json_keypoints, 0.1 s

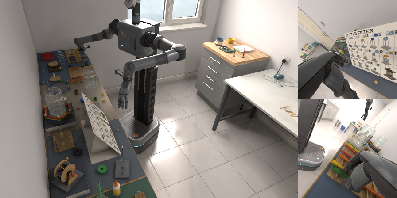R 143 -615 36, 7 13 -99, 46 87 15, 19, tips 17 29 123, 25 65 125, 6 64 125, -13 40 67. L 544 340 272, 0 1 -100, -87 -50 0, 96, tips 17 13 122, 29 -106 123, 6 -107 125, -18 -107 121. Base. Camera 1332 1135 1143, -64 -47 -61, -63 78 6
{"right": {"points": [134.2, -630.4, 154.5, 134.1, -631.6, 33.0, 151.9, -597.9, 38.8], "thumb": [16.7, 29.3, 123.1], "index": [25.1, 64.7, 124.8], "middle": [5.6, 64.1, 124.6], "ring": [-13.1, 40.5, 66.6]}, "left": {"points": [544.6, 339.3, 391.6, 493.6, 311.4, 271.6, 594.3, 369.0, 271.5], "thumb": [16.9, 12.6, 122.0], "index": [29.1, -106.0, 123.5], "middle": [5.6, -106.9, 124.6], "ring": [-18.0, -107.0, 121.0]}, "base": [0.0, 0.0, 0.000]}

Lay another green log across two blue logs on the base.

{"right": {"points": [134.7, -629.5, 149.4, 134.4, -630.7, 27.9, 152.3, -597.1, 33.6], "thumb": [16.8, 29.4, 123.1], "index": [25.6, 65.4, 124.8], "ring": [-13.3, 40.5, 66.7]}, "left": {"points": [544.6, 339.3, 391.6, 493.6, 311.5, 271.6, 594.3, 369.1, 271.5]}}
